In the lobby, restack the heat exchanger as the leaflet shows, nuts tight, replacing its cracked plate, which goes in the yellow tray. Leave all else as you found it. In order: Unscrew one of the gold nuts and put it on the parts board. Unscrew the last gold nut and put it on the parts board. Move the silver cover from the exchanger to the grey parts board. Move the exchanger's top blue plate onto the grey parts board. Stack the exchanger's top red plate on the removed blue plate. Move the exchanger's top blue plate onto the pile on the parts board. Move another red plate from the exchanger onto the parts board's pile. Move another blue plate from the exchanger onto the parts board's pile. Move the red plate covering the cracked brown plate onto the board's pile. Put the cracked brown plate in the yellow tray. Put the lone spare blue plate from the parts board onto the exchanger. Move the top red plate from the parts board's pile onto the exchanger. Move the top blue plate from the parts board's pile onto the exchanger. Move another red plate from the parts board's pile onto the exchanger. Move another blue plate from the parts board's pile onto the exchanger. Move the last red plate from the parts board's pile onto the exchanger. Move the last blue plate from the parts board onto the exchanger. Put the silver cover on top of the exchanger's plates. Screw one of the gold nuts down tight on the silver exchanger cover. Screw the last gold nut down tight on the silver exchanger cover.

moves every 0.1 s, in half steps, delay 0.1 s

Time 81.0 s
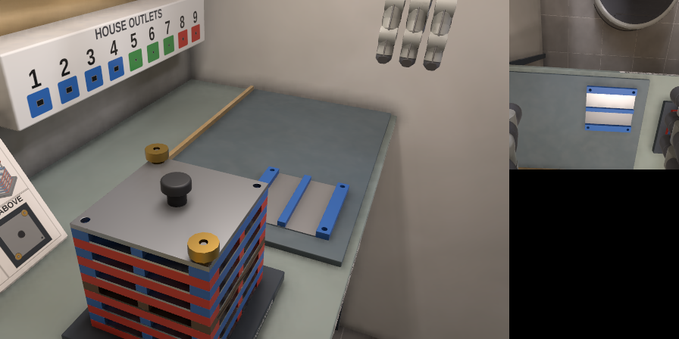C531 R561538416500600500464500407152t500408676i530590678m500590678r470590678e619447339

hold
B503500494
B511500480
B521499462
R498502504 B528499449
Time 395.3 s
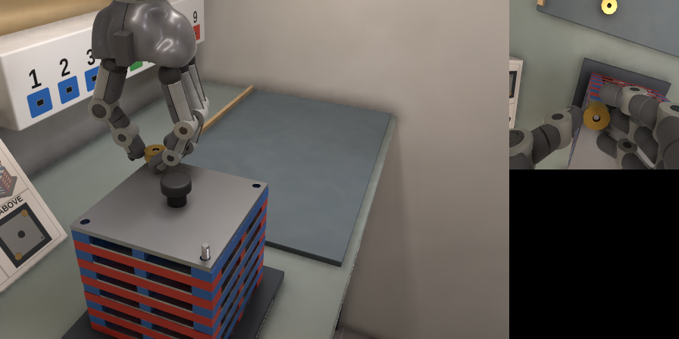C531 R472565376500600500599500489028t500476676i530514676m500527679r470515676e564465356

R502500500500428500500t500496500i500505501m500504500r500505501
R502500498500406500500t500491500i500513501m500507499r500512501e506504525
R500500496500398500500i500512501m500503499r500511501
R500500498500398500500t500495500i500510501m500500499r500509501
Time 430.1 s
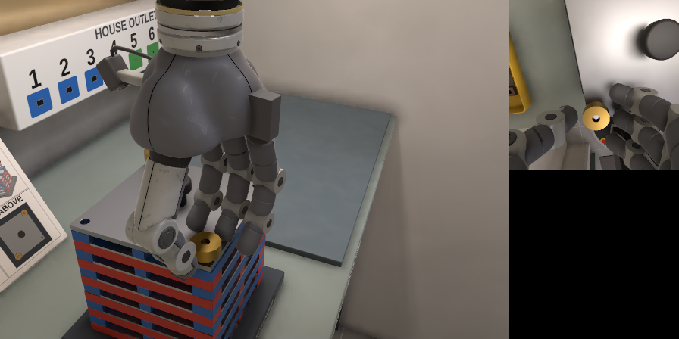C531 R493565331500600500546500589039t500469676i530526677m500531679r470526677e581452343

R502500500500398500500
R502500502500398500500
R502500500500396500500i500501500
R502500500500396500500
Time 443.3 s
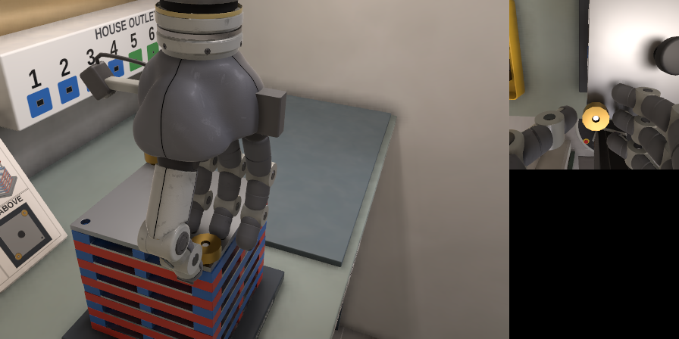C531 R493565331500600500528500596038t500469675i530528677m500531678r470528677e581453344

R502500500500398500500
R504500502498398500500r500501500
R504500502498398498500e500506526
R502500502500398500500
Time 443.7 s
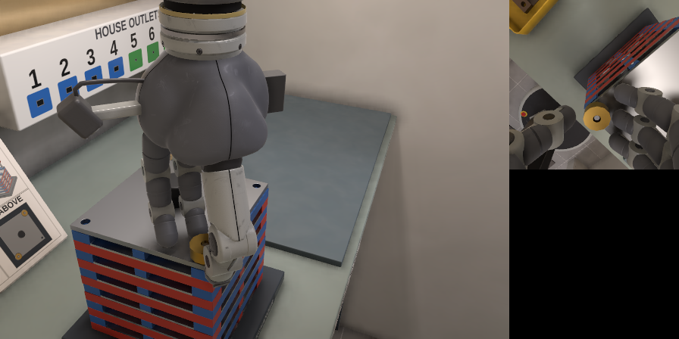C531 R494565331500600500451500587039t500468676i530530678m500530678r470529678e581453348

R500500502500398500500
R502500500500398500500
R502500502500398500500
R502500504500398500500e495510530
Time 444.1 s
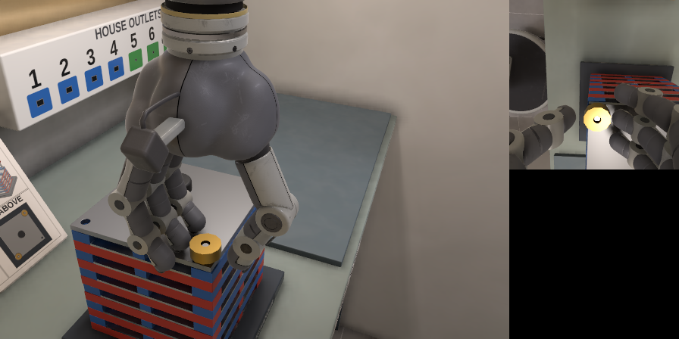C531 R494565331500600500401500517039t500468676i530530678m500530678r470530678e581454354

R500500504500398500500
R498500504500398500500
R498500502500398498500
R500500502500402498500t500504500i500496500m500495500r500497500
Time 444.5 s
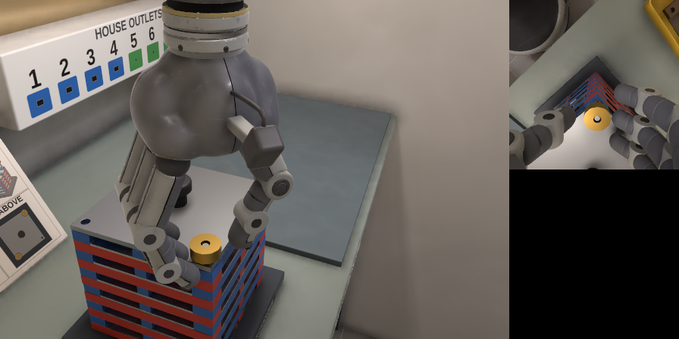C531 R494565332500600500419500441039t500468676i530530678m500530678r470530678e580457360

R500500502500420500500t500512500i500488500m500488500r500489500e496512526
R500500500500442500500t500512500m500487500r500489500
R500500500500468500500t500511500i500490500m500500499r500489500
Rt500500499i500503500m500497498r500503500
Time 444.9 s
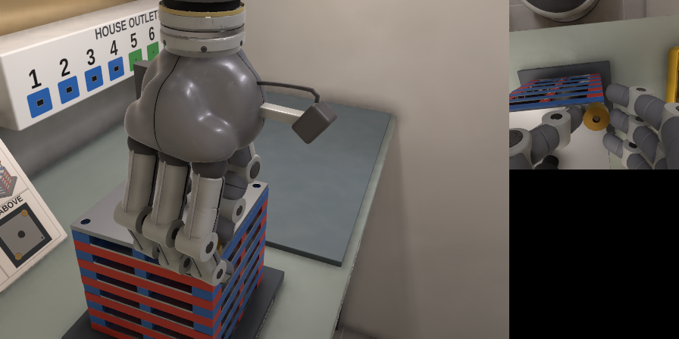C531 R494565332500600500454500411026t500477677i530519678m500526680r470519678e579459364

Rt500504497i500502499m500494497r500503499
Rt500508495i500500498m500490497r500501498
R500500500500504500500t500512495i500495498m500488497r500496498
R502498500500522500500t500518492i500493497m500486495r500493497
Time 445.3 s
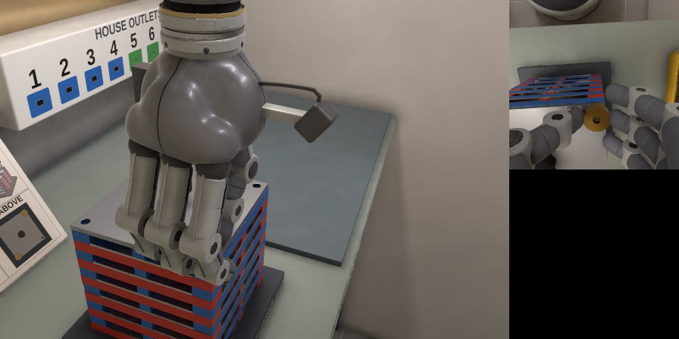C531 R494566332500600500454500411025t500478675i530520677m500526678r470521677e579459364

R502498498500546500500t500518492i500494498m500485495r500494498
R502498498500572500500t500520492i500493498m500481495r500493498
R500498496500592500500t500519492
R498498498502600500500m500479494r500496500
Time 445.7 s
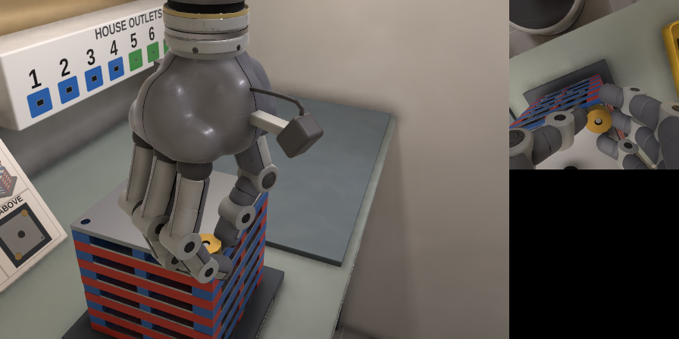C531 R495566332500600500416500446022t500482674i530511674m500527679r470513674e580457360

R498498496500600500500t500517493i500497500m500478494r500497500e502492476
R498498496500602500500m500477493
R496498498500602500500t500518493r500498500
R496500498502602500500i500498500r500498500
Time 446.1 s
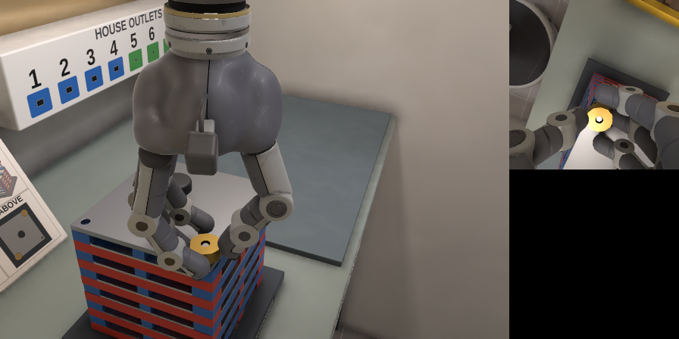C531 R495565331500600499401500510022t500482674i530509674m500527679r470510674e581455356

R496500498502602500500m500477493
R496498500500600500500
R496500502500596500500
R496500502500584500500m500475492e499498490
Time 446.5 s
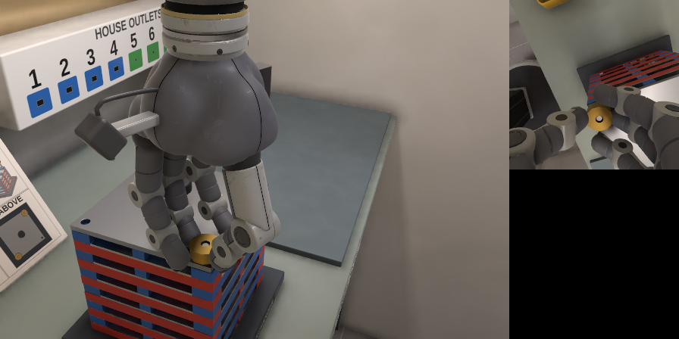C531 R494565331500600500435500576023t500481674i530507674m500528680r470508674e581454350

R492500499500572500500
R490500499500566500500
R490500501500566500500
R496500504500564500500t500520492i500499500m500475492r500498500
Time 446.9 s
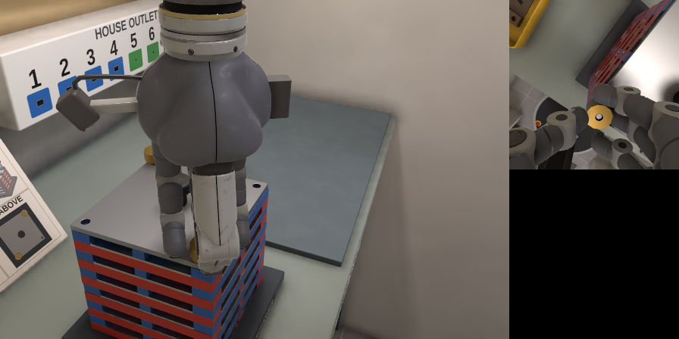C531 R494565330500600500490500600022t500482674i530507674m500527680r470508674e581453346

R498500504500562500500
R498500504500558500500
R494500505502550502500
R493500507500530502500t500517493r500501500
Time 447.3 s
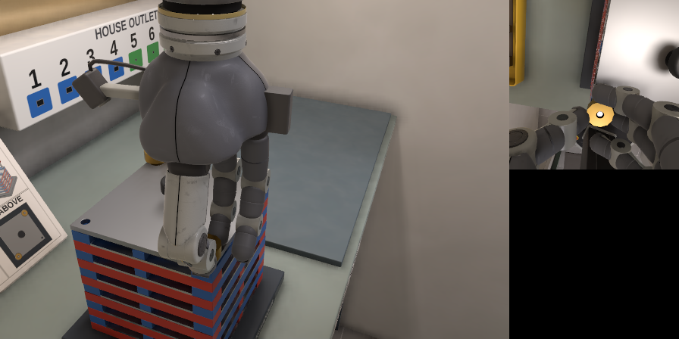C531 R494565329500600500532500595021t500483675i530506674m500527680r470507674e581452344

R493500509t500515494i500502501m500476492r500502501
R493500509500502500500t500513495m500479494r500503501
Rt500512495m500478493r500503501
Rt500511496i500503501
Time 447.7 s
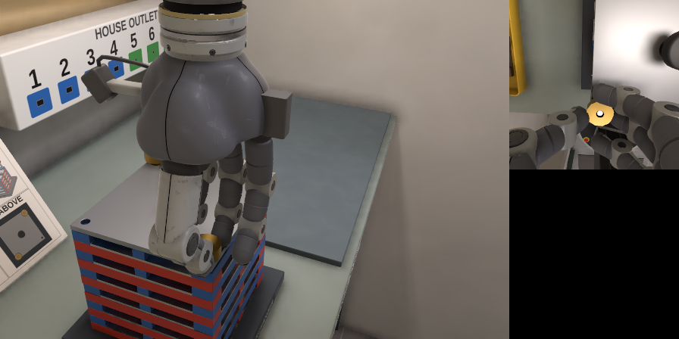C531 R494565329500600500536500593021t500482675i530507675m500527680r470509675e581452343

R493500509500504502500t500510496m500479493r500502501
R493500509500518500500
R493502509502534500500r500501500
R493502507502546500500t500513495m500479493
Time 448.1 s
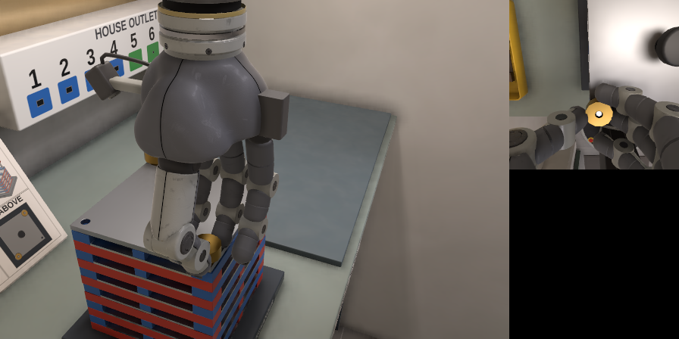C531 R494565330500600500548500588022t500481675i530510675m500526680r470511676e581452343

R498500504500554500500t500515494i500499499m500479493r500499499
R498500504500556500500t500517493i500498499m500478492r500498499
R500500502500556500500t500518492m500477492e502498498
R500500504500556502500t500519492i500498499r500498499
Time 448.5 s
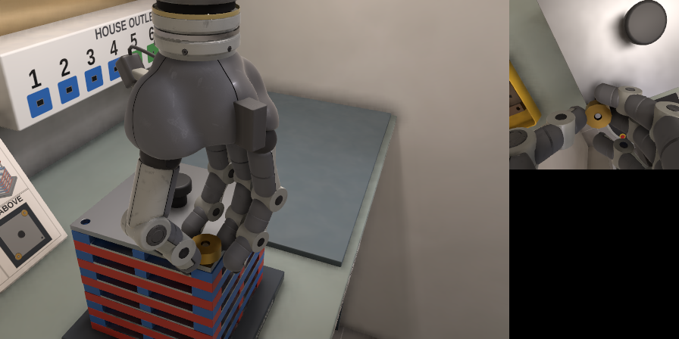C531 R493565330500600500579500561021t500481675i530508675m500525680r470509675e581452341

R497500508500554502500t500519492i500498499m500476492r500498499
R497498508500550500500
R499498510500542500500t500513494m500482494r500499500
R501498510502526500500t500504498i500501500m500493498r500501500
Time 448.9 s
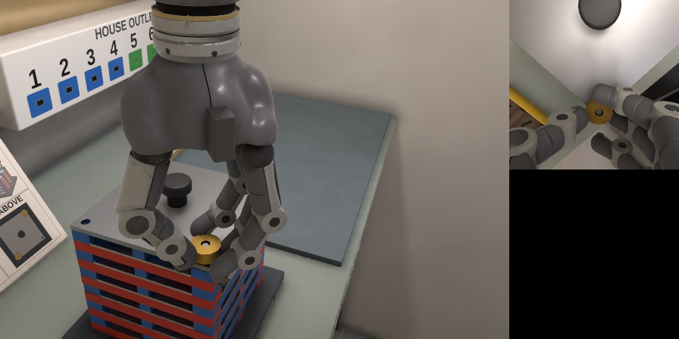C531 R493565329500600499596500529021t500482675i530505673m500526680r470508674e581452340

Rt500499500i500503501m500500499
R501500508t500498500i500505502m500501500r500503501
Rt500498500i500506501m500503500r500504501
Rt500497500i500506501m500504500r500506501
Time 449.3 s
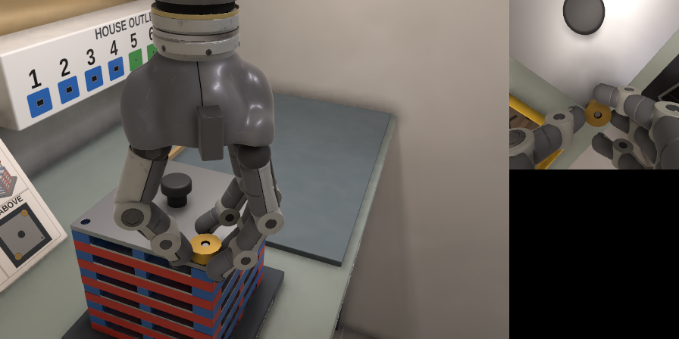C531 R493565330500600500597500525026t500478676i530509674m500528680r470510674e581452340

Rt500488500i500518502m500510499r500517502
Rt500486500i500518503m500505499r500517503
Rt500490500i500516503m500501499r500515503
Rt500496500m500498499
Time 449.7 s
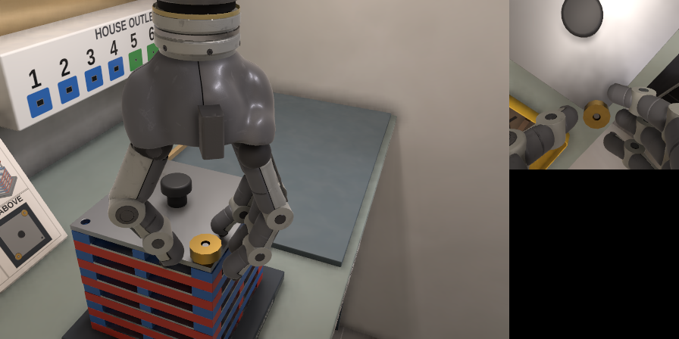C531 R493565331500600500597500525043t500468676i530525677m500534679r470525677e581452340

Ri500504501m500498499
Ri500502500r500502500
Rm500499500
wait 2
R500488500
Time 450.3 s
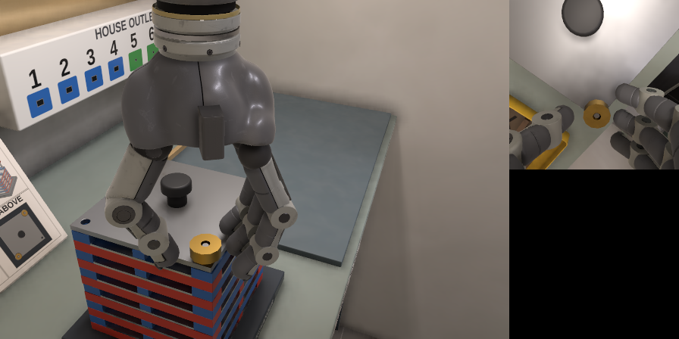C531 R493565330500600500597500525043t500466676i530531678m500532678r470531678e581452340

R500474500
R502452500
R504436500500496500500t500496500i500505500m500504500r500505500
R518424502500484500500t500488500i500513500m500513500r500513500
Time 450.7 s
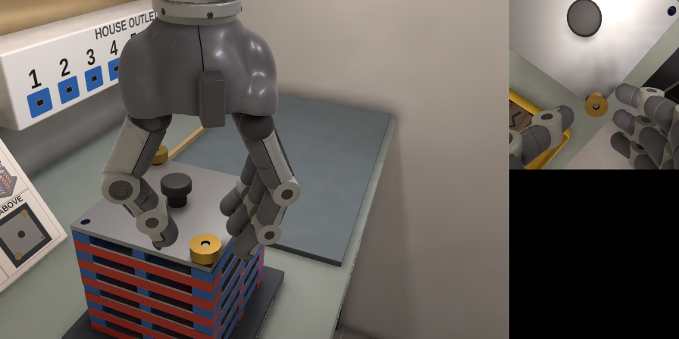C531 R493556330500600500597500526043t500465676i530532678m500532678r470532678e585450339

R534422501498472500500t500480500i500521500m500521500r500521500
R552434499498458500500t500474500i500526500m500526500r500526500
R564452500500446498500t500475500i500524500m500523500r500524500
R568462500500440498500
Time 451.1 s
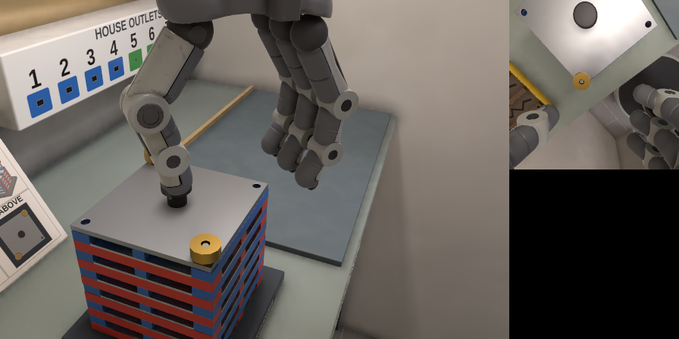C531 R504541330499600500584501554093t500442676i530558678m500558679r470558679e600446335

R568466500500442498500
R562470499500448498500
R552474501500456498500
R536482501500468498500
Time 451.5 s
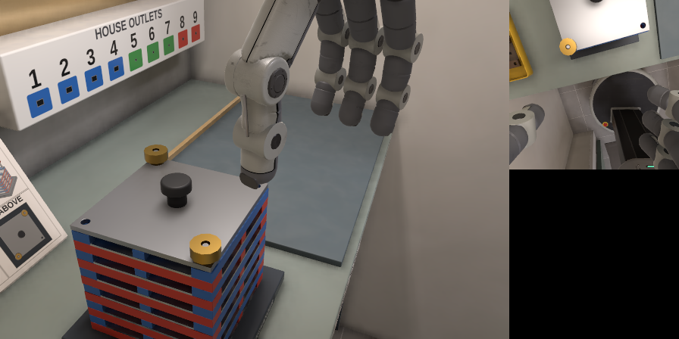C531 R517534331499600500556501583109t500433676i530565678m500565679r470566678e614443330

R522490500500482498500
R510496501500492498500
hold
hold
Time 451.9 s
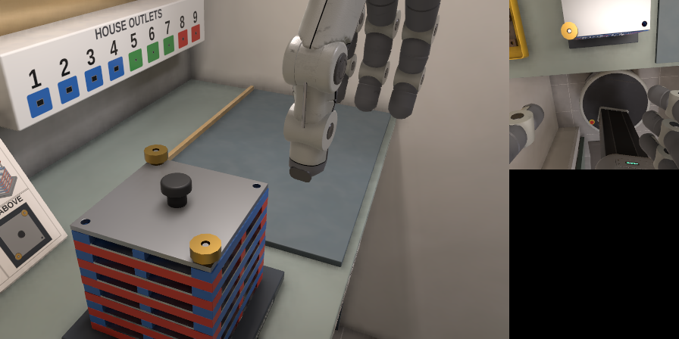C531 R520533331499600500548500588109t500432676i530566678m500565678r470566678e618443329

hold
hold
hold
hold
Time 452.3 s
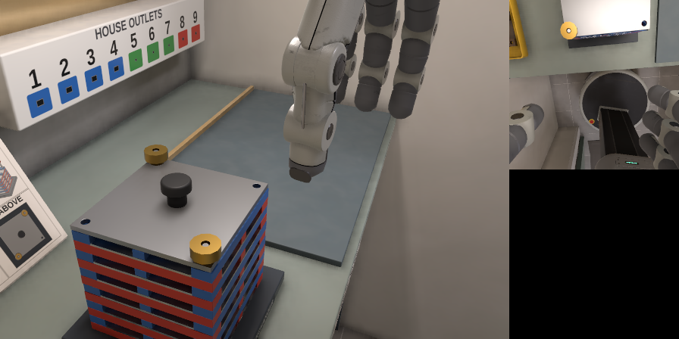C531 R520533331500600500548500587109t500432676i530566678m500565678r470566678e617443329

hold
hold
hold
hold
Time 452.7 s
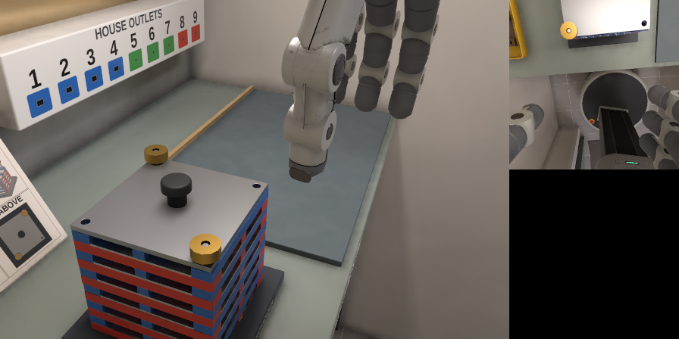C531 R520533331500600500549500587109t500432676i530566678m500565678r470566678e617443329

done
